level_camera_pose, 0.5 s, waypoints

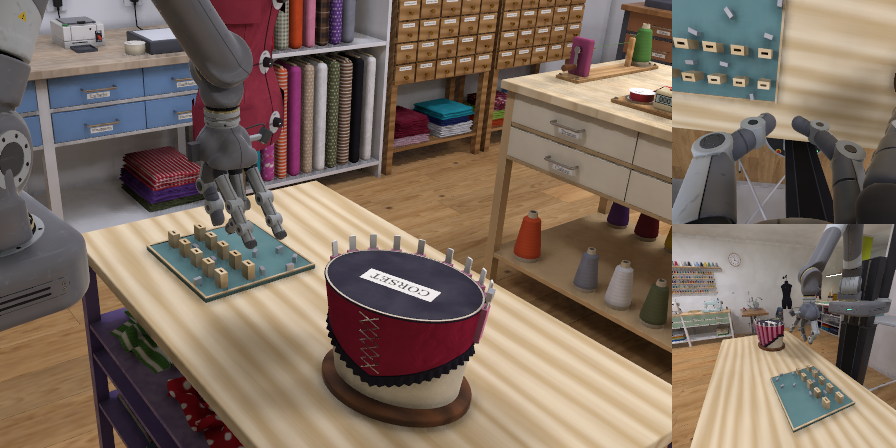R -177 570 1230, 0 100 -1, 65 0 -76, 19, tips 0 -22 176, 30 124 157, 0 20 178, -30 125 157. Base. Camera 1520, 2 42 91, 100 -4 0
R456643558500600499565500424019t500500500i500500500m500500500r500500500 B500500500

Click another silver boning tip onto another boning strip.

R442664568500600499558499418018i500499500m500499500
